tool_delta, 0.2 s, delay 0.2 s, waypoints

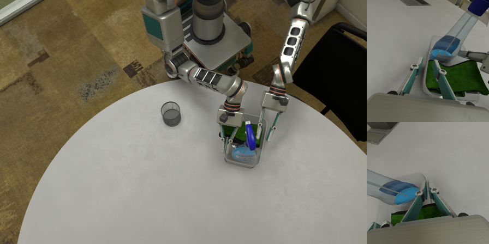R 115 1383 366, -12 67 -74, -97 9 24, 4. L 275 1378 420, -25 53 -81, -97 -9 24, 31. Camera 1452, -4 94 33, 100 4 0

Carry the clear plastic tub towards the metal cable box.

R500501500500500500496 L497499502500500500469
